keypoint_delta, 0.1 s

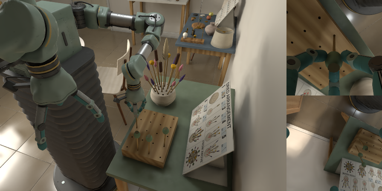R -204 364 329, 0 100 0, 45 0 89, 142, tips 0 -82 147, 71 41 147, -71 41 147. L -58 683 662, 0 100 0, -87 1 49, 24, tips 0 20 146, 18 -10 146, -16 -9 146. Base. Camera 862, -2 66 75, 100 4 0

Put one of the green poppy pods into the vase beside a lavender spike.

R500500500 L499469498513500492487501507t500489495i488507494m513507493
